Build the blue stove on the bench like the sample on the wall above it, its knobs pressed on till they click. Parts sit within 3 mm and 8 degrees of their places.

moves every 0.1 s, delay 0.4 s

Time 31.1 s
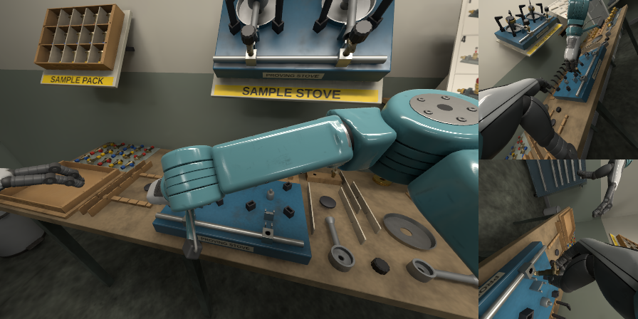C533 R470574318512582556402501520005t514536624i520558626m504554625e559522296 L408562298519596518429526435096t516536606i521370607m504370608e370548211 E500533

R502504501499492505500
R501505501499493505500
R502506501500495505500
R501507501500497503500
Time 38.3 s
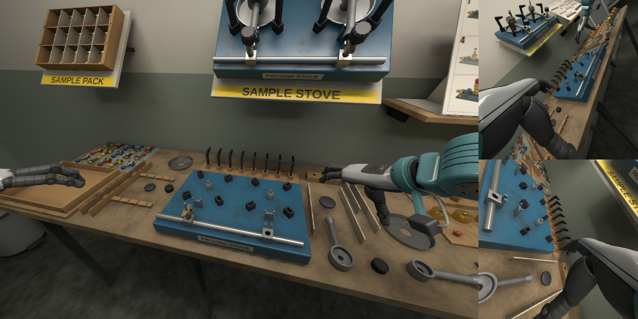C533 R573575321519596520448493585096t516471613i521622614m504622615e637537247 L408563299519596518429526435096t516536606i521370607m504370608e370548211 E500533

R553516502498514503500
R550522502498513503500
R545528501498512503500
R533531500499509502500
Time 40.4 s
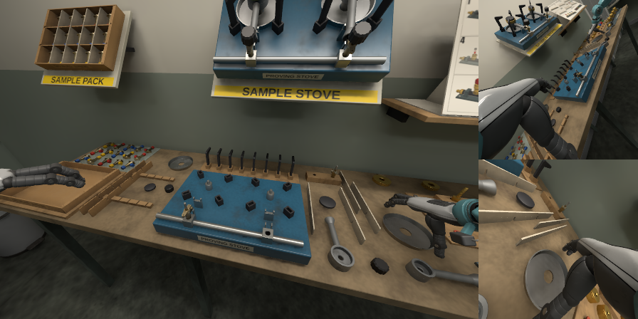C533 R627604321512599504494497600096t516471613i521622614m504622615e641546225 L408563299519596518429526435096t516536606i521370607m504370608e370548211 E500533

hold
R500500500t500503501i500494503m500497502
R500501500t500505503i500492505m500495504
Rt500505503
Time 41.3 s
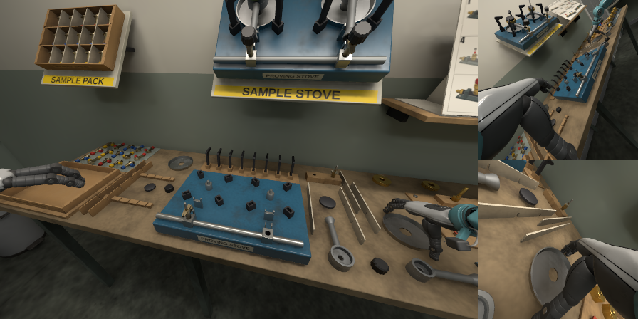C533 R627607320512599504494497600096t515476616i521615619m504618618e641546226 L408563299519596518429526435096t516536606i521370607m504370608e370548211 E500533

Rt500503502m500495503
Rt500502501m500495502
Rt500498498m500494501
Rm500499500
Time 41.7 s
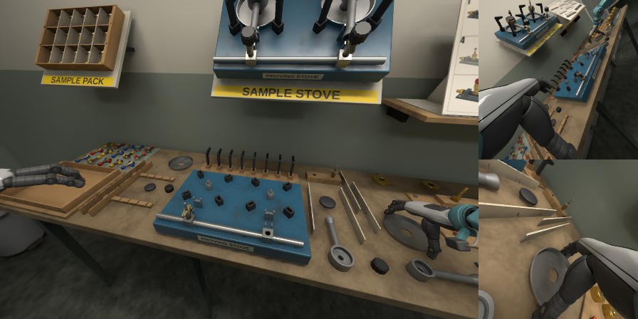C533 R627607320512599504494497600096t515479618i521611621m504613622e641546226 L408563299519596518429526435096t516536606i521370607m504370608e370548211 E500533

Rt500507503i500493503m500498501
Rt500514505i500489504m500496501
Rt500518506i500487504m500494501
Rm500493501
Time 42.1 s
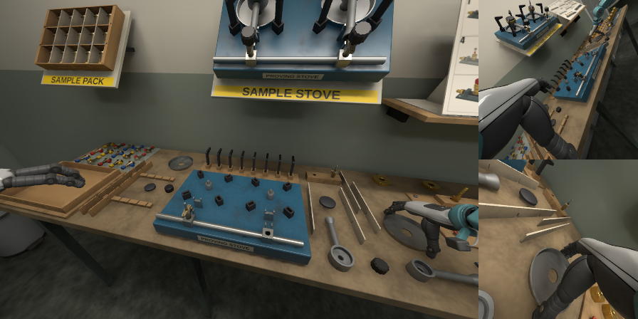C533 R627607321512599504494497600096t515480619i521612621m504608624e641546226 L408563299519596518429526435096t516536606i521370607m504370608e370548211 E500533

hold
Ri499490503
R500500501i499489503
R500498501
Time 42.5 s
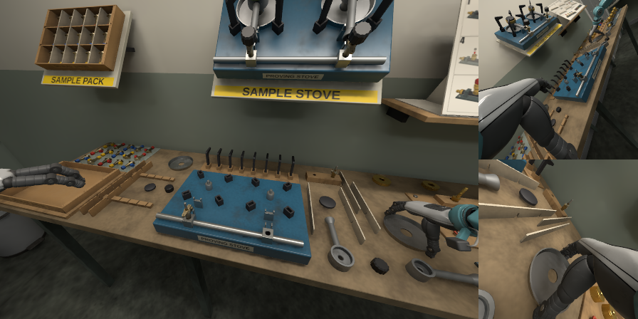C532 R627607320512599504494497600096t515483620i521609623m504608625e641546226 L408563299519596518429526435096t516536606i521370607m504370608e370548211 E500533

R500494501
R500490500
R500489500
R500491500
R500495500t499513503m500492501
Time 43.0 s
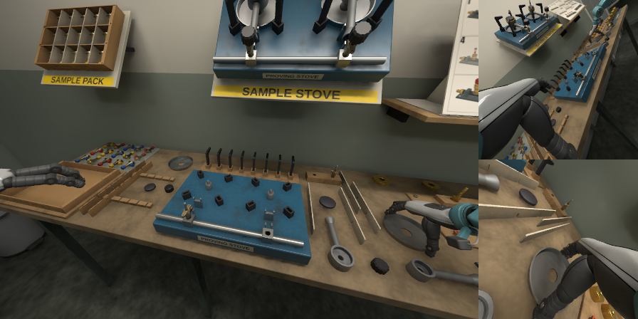C533 R627606320512599503494497600096t516484621i521609622m504608625e640546226 L408563299519596518429526435096t516536606i521370607m504370608e370548211 E500533

hold
hold
hold
R499491500
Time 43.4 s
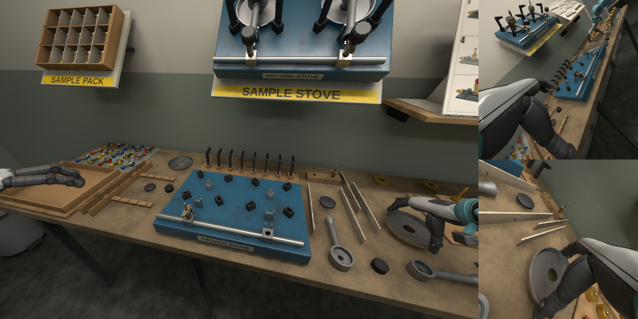C533 R627603320512599504494497600096t516484621i521609622m504608625e641546225 L408563299519596518429526435096t516536606i521370607m504370608e370548211 E500533

R497481501500499500500t499512502i500487504m501491501
R489469503500496500500
R479462505500493500500
R468464507501489500500
R460471509501486500500t498510502
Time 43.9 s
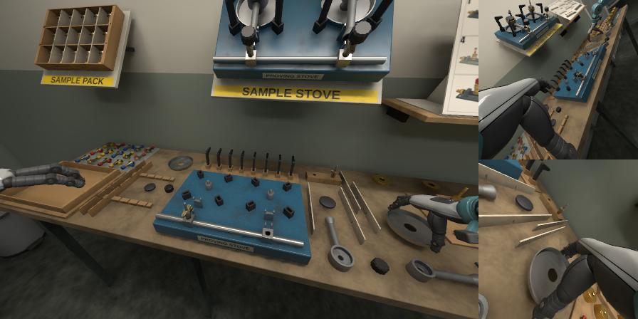C533 R626599320512599504494497600096t516484621i521609622m504608625e640545225 L408563298519596518429526435096t516536606i521370607m504370608e370548211 E500533

R455478511500484500500
R452484511500483501500
R451489511500483501500
R451493511500484500500e494492531
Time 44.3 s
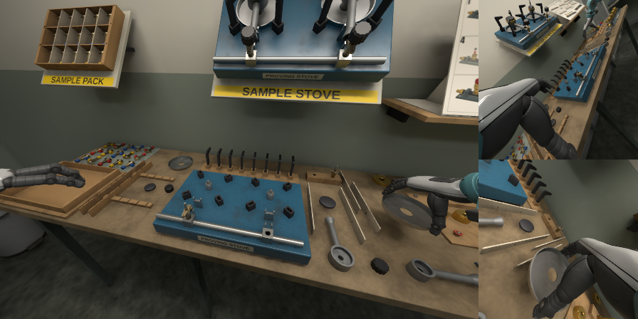C533 R616585323512599506481496598096t516486622i522610622m504609624e640544228 L408563299519596518429526435096t516536606i521370607m504370608e370548211 E500533

R450497511500484500500e492491531
R449499511500484500500
R449501511500484500500
R450502512500484500500
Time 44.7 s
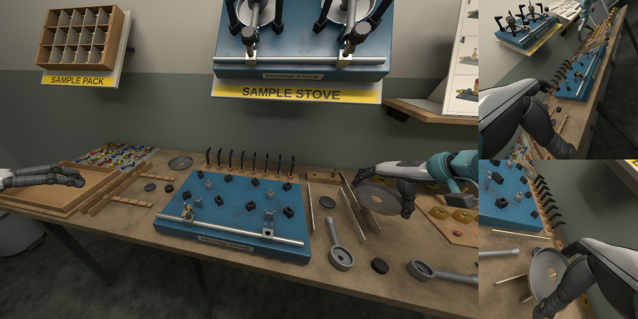C533 R598579327510599509460496592096t516485621i522610622m504608624e639542239 L408563299519596518429526435096t516536606i521370607m504370608e370548211 E500533

R450503511500484501500t498509502i498486504m500490502
R449502511500485501500e478496536
R449501511500485500500e475495536
R450500512500484500500e472495535
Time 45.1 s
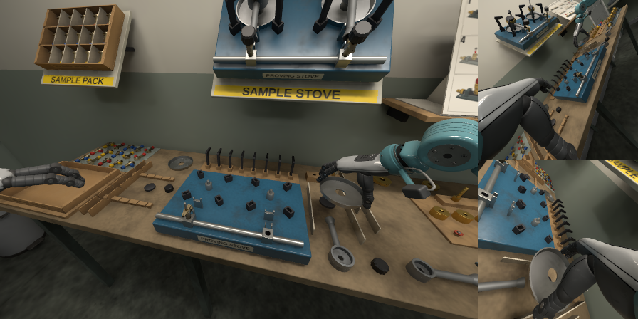C533 R573578332508599511437497577096t515485621i522610622m504608624e634539254 L408563298519596518429526435096t516536606i521370607m504370608e370548211 E500533

R451501511500484500500
R454503510500485500500
R462505508500488500500
R473506506500492500500
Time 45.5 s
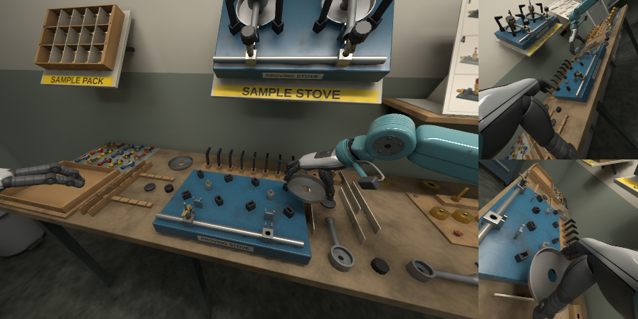C533 R550579337505599512420497560096t515484621i521609622m504608625e624537270 L408563298519596518429526435096t516536606i521370607m504370608e370548211 E500533

R485506504501495501500
R493505502
R497504501
R499502500500500500500
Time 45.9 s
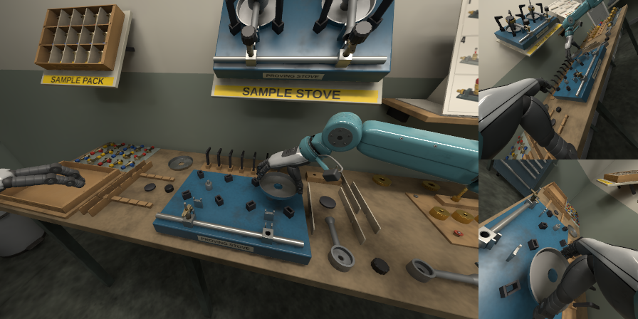C533 R532581341503599512410498543096t515484621i521609622m504608625e611537283 L408563298519596518429526435096t516536606i521370607m504370608e370548211 E500533

R500501500
hold
hold
hold
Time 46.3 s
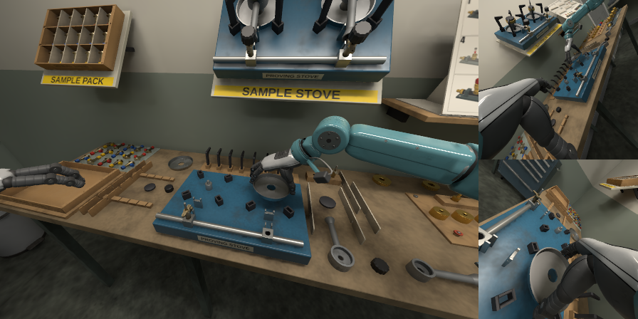C533 R529583342502599513409497540096t515484621i521609623m504608625e608539286 L408563298519596518429526435096t516536606i521370607m504370608e370548211 E500533

R500501500500500499500
R501503500
R501505500500500499500
R501506499500500499500
R500506499
R500507500500500499500
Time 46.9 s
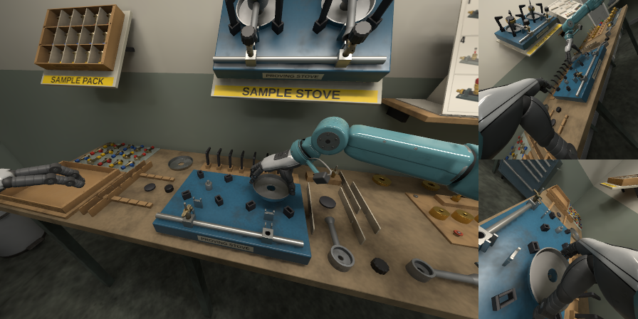C533 R529584342503599513408497540096t515484621i521609623m504608625e608539286 L408563298519596518429526435096t516536606i521370607m504370608e370548211 E500533

R500508500i500486504m501491501e500499500
R500508500
R500504500
R500502500
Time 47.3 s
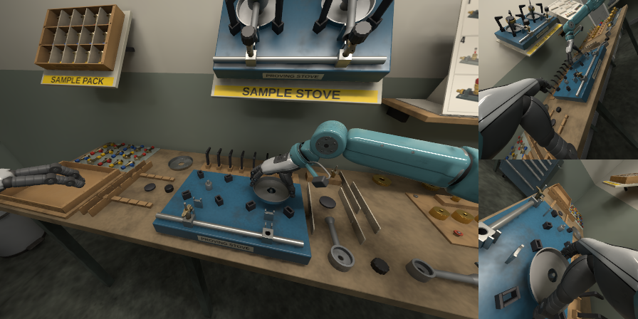C533 R529586342504599513408498540096t515484621i521609623m504608625e608540286 L408563298519596518429526435096t516536606i521370607m504370608e370548211 E500533

hold
hold
R500505500
R500510500
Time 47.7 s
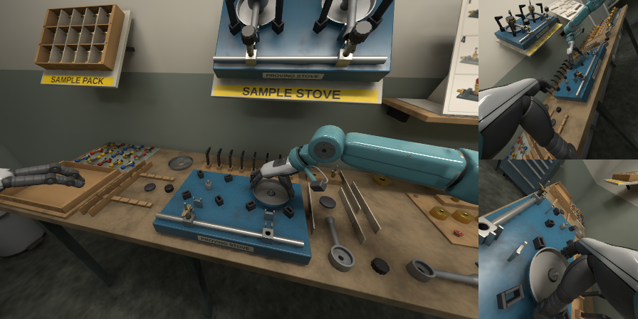C533 R529589342504599513408499540096t515484621i522609623m504608625e608540286 L408563298519596518429526435096t516536606i521370607m504370608e370548211 E500533

R500510500
R500507500
R500504499
hold
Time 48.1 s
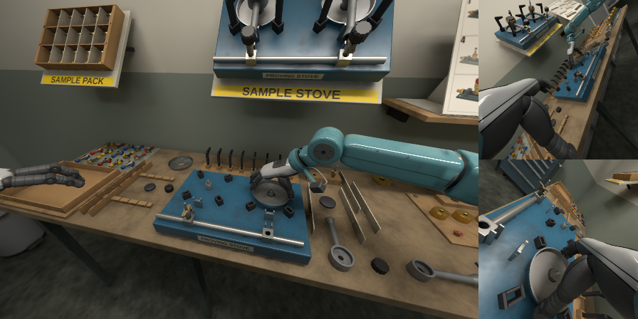C533 R529591342504599512408499540096t515484621i522609623m504608625e608541286 L408563298519596518429526435096t516536606i521370607m504370608e370548211 E500533

hold
hold
R500499500t500505501i499493502m500495501
R500498500t501500500i500499500m500499500
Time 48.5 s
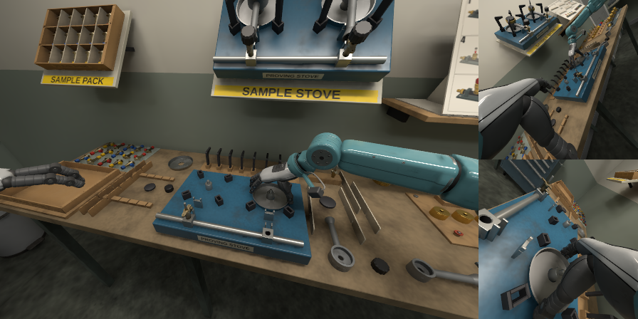C533 R529593342504599513408499540096t515484621i522609623m504608625e608542286 L408563298519596518429526435096t516536606i521370607m504370608e370548211 E500533

R500495500t500499499i500501499m500501499
R500493500t500498499i500501499m500502499
R500489500t499498499i500502499m500502499
R500488500t500497498i500503498m500503498
R500489500t500494497i500507496m500508495
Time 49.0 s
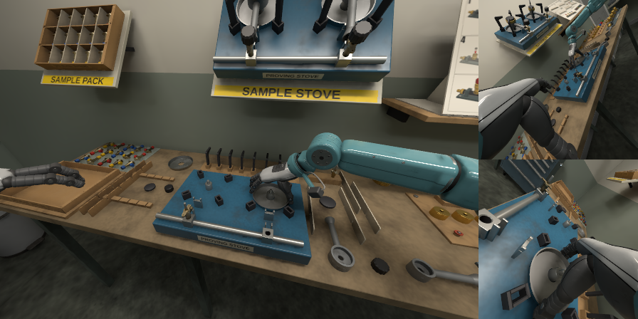C533 R529593342504599512408499540096t515483621i521610622m504608625e608542286 L408563298519596518429526435096t516536606i521370607m504370608e370548211 E500533

R500493500m500507495
R500496500t499497498
R500498500
Rt500500499
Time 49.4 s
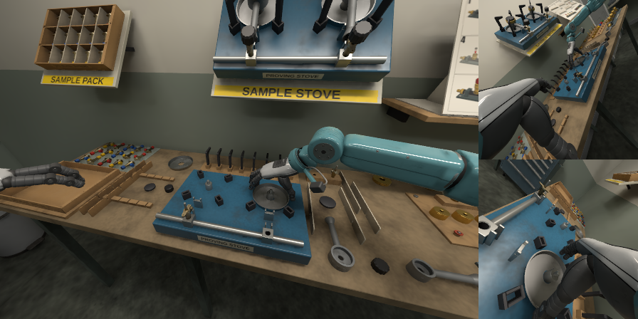C533 R529589342504599513408499540096t515481619i522612621m504611623e608541286 L408563298519596518429526435096t516536606i521370607m504370608e370548211 E500533

hold
Rt501500500
hold
hold
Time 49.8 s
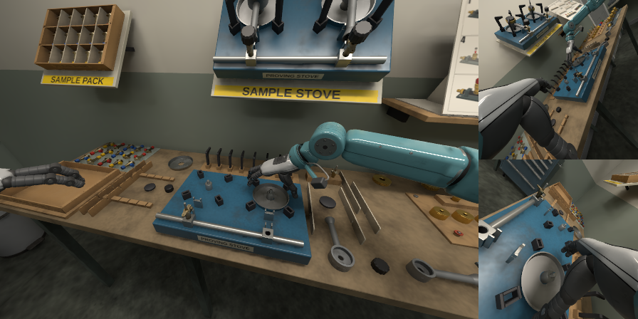C533 R529587342504599512408499540096t514476616i522617617m504618618e608540286 L408563298519596518429526435096t516536606i521370607m504370608e370548211 E500533

R503491499500501500500t500505503i499493504m500494504
R508483496500503500500t500511506i499488507m500489507
R521480488499508501500t500511506i500487507m500488506
R534483479498512501500t500508504i500487504m500487503e529488474
R543489474498515501500t500506503i500487502m500488501
R545496473498517501500t500510502i500490500m500488500
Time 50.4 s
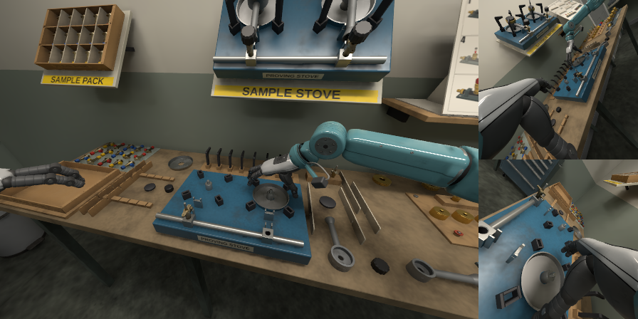C533 R529586342504599512409499541096t515477617i521616618m504617619e608539286 L408563298519596518429526435096t516536606i521370607m504370608e370548211 E500533

R546500473498517501500t500510501i500489500m500488500
R546501473498516501500t500512501i500495500m500489500
R547500473498516501500t500509499i500495500m500495500
R546500473498516501500t500508499i500496500m500496500
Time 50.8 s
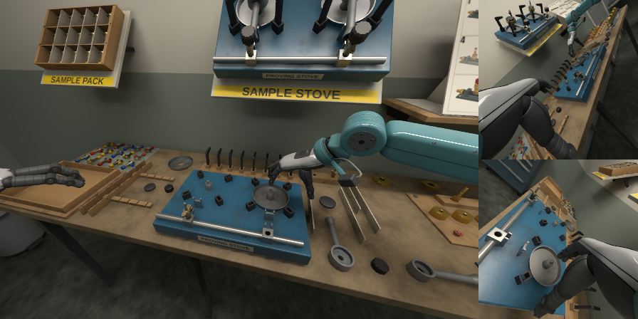C533 R543578334505599510417498555096t515488623i521598625m504600625e619535275 L408563299519596518429526435096t516536606i521370607m504370608e370548211 E500533

R546500474498516501500t500499500i500498500
R546500474498516501500t500504501i500493500m500496500
R546501473498517502500t500504500i500499500m500499500
R547503473498518502500t500506500i500497500m500499500
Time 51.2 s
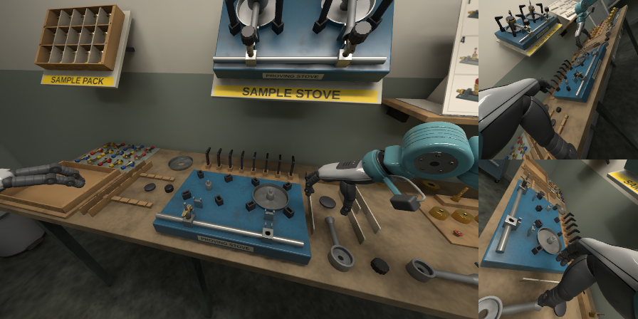C533 R563579322505600507433498574071t515502625i521589625m504587625e633538256 L408563298519596518429526435096t516536606i521370607m504370608e370548211 E500533

R546506473499518501500t500511500i500495500m500497500
R545511474499518501500t500500499i500501500m500501500e498513450
R541519476498517502500e495515455
R536526479498516502500
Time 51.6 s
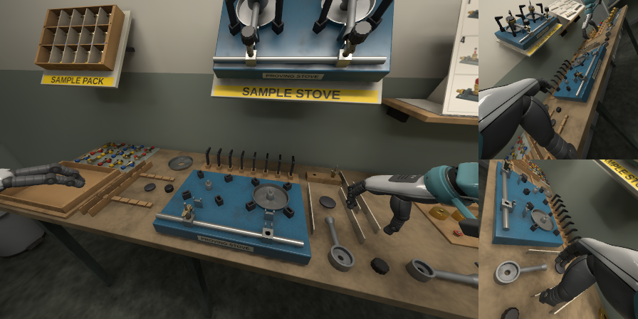C533 R583579310503600503454499589063t515506625i521583625m504584625e640542233 L408563298519596518429526435096t516536606i521370607m504370608e370548211 E500533

R525528485499511501500t500498500i500502500
R514526491500506500500
R506520497
R502513499500501500500
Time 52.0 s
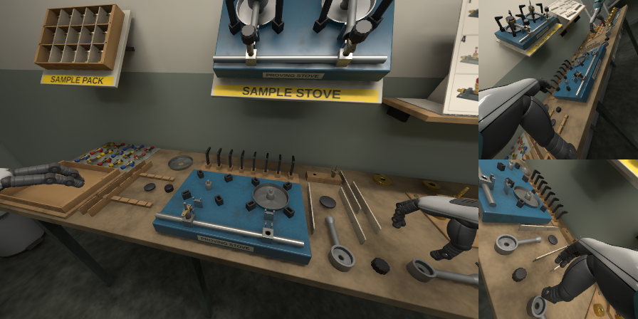C533 R603583299501600501479499598059t515510624i521583625m504584625e639547211 L408562298519596518429526435096t516536606i521370607m504370608e370548211 E500533

R500507500
hold
R500501500
hold
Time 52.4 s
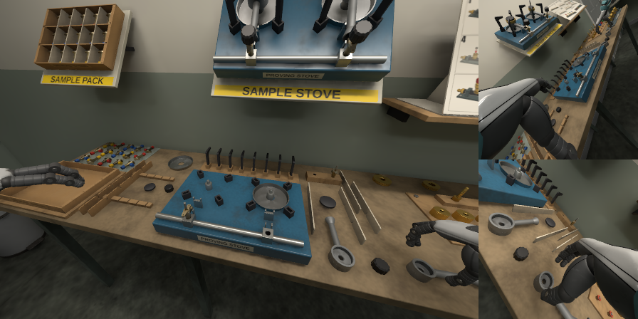C533 R610594294500600500491500600062t515508624i521585625m504585625e637549202 L408562298519596518429526435096t516536606i521370607m504370608e370548211 E500533

R500500500
hold
hold
R500502500500501500500t500506500i500495500m500495500
R501505500
